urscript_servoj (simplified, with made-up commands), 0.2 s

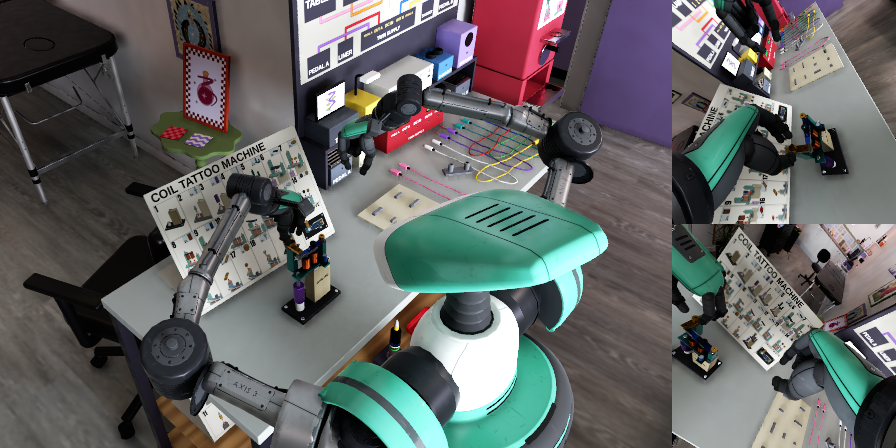R joints -22 113 53 113 99 -70 32, 471 -261 1199, 0 0 -100, 98 17 0, 11, tips 15 28 124, 15 65 126, 6 44 74, -10 40 66, -21 39 60. L joints 103 26 -81 91 100 -63 -5, 484 -73 1119, 1 -4 -100, -32 95 -4, 21, tips 15 -29 125, 24 -64 126, 6 -66 126, -10 -40 66, -21 -39 59. Torso joints 277. Base. Camera -223 566 1950, 51 -56 -65, -74 -67 0
right: servoj([-0.3866, 1.9660, 0.9235, 1.9642, 1.7301, -1.2297, 0.5576])
right: rq_move(226)
right: set_thumb([0.015, 0.028, 0.124])
right: set_index([0.015, 0.065, 0.126])
right: set_middle([0.006, 0.044, 0.074])
right: set_ring([-0.010, 0.040, 0.066])
right: set_little([-0.021, 0.039, 0.060])
left: servoj([1.7907, 0.4468, -1.4128, 1.5883, 1.7540, -1.1010, -0.0820])
left: rq_move(199)
left: set_thumb([0.015, -0.029, 0.125])
left: set_index([0.024, -0.064, 0.126])
left: set_middle([0.006, -0.066, 0.126])
left: set_ring([-0.010, -0.040, 0.066])
left: set_little([-0.021, -0.039, 0.059])
set_torso([0.277])
set_base([0.000, 0.000, 0.0000])

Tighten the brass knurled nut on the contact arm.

right: servoj([-0.3865, 1.9685, 0.9229, 1.9651, 1.7273, -1.2299, 0.5609])
right: rq_move(225)
right: set_thumb([0.015, 0.029, 0.125])
right: set_middle([0.006, 0.043, 0.074])
right: set_little([-0.021, 0.039, 0.059])
left: servoj([1.7896, 0.4471, -1.4143, 1.5914, 1.7504, -1.0954, -0.0808])
left: rq_move(219)
left: set_thumb([0.015, -0.033, 0.124])
left: set_index([0.023, -0.061, 0.125])
left: set_middle([0.006, -0.063, 0.125])
left: set_ring([-0.010, -0.041, 0.065])
